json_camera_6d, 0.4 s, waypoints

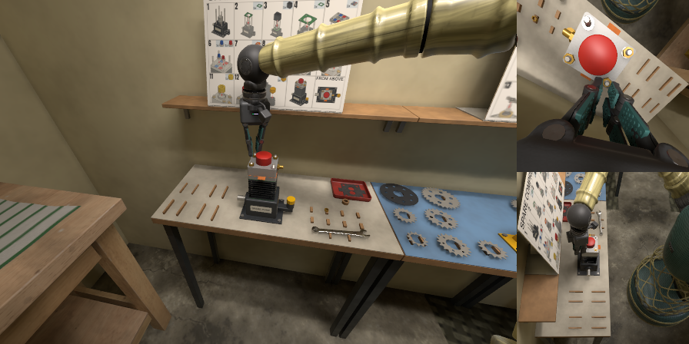R -13 -76 617, -2 82 57, -99 5 -10, 12. Camera 509, 0 -82 -57
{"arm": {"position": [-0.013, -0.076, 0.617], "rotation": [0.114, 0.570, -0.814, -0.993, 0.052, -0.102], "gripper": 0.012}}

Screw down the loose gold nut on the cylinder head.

{"arm": {"position": [-0.005, -0.076, 0.617], "rotation": [-0.244, 0.559, -0.793, -0.970, -0.146, 0.196], "gripper": 0.022}}
